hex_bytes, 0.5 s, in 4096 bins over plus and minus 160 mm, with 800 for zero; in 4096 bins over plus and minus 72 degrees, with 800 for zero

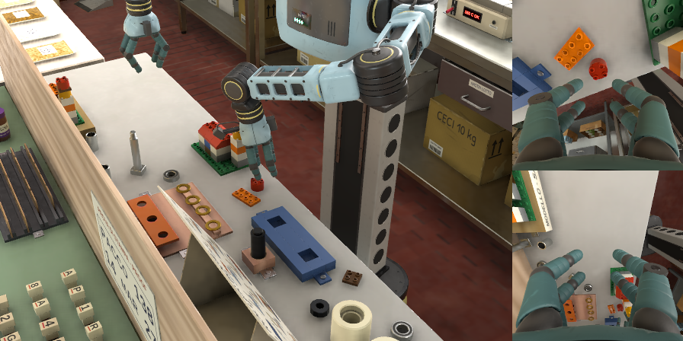R -292 702 1503, 0 100 0, 88 0 47, 40, tips 19 -28 131, 19 28 131, -19 27 131, -19 -27 131. L 5 837 1225, 21 98 1, -2 0 100, 38, tips 19 27 131, 19 -28 131, -19 -27 131, -19 27 131. Base. Camera 899, -1 57 82, 100 2 0

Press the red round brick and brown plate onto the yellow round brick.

800800800800800800A5180080080080080080080080080080080080086080D983800800800A80800800800800800800800800800800800800800800800
